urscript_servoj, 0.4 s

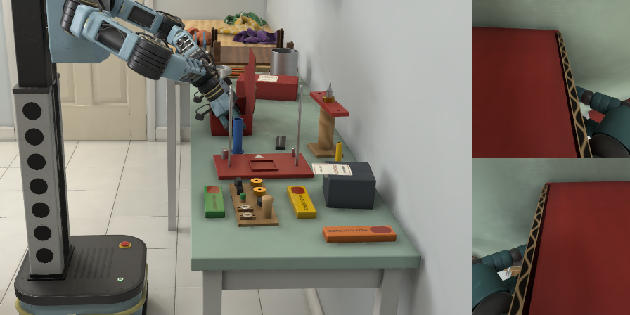R joints 70 47 -99 110 31 -68 -9, 530 -185 12, 57 -9 -81, 6 100 -7, 33, tips 19 -24 109, 19 25 109, -19 25 109, -19 -24 109. L joints 63 20 -90 95 27 -81 -7, 531 33 12, 58 8 -81, -4 100 7, 33, tips 19 25 110, 19 -24 109, -19 -25 109, -19 25 109. Torso joints 657. Base. Camera 327 -2090 644, 9 93 -35, 100 -9 2
servoj([1.2186, 0.8248, -1.7193, 1.9124, 0.5407, -1.1893, -0.1512]) # right
rq_move(180) # right
set_thumb([0.019, -0.024, 0.109]) # right
set_index([0.019, 0.025, 0.109]) # right
set_middle([-0.019, 0.025, 0.109]) # right
set_ring([-0.019, -0.024, 0.109]) # right
servoj([1.0948, 0.3429, -1.5784, 1.6501, 0.4737, -1.4112, -0.1188]) # left
rq_move(180) # left
set_thumb([0.019, 0.025, 0.110]) # left
set_index([0.019, -0.024, 0.109]) # left
set_middle([-0.019, -0.025, 0.109]) # left
set_ring([-0.019, 0.025, 0.109]) # left
set_torso([0.657])
set_base([0.000, 0.000, 0.0000])

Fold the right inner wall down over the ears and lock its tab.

servoj([1.3585, 0.8979, -1.6027, 1.9934, 0.9953, -1.2865, -0.3659]) # right
set_thumb([0.019, -0.025, 0.109]) # right
set_ring([-0.019, -0.025, 0.109]) # right
servoj([1.1671, 0.4236, -1.4025, 1.7841, 0.8114, -1.5447, -0.1969]) # left
rq_move(179) # left
set_index([0.019, -0.025, 0.110]) # left
set_ring([-0.019, 0.025, 0.110]) # left
set_base([0.000, 0.000, -0.0001])
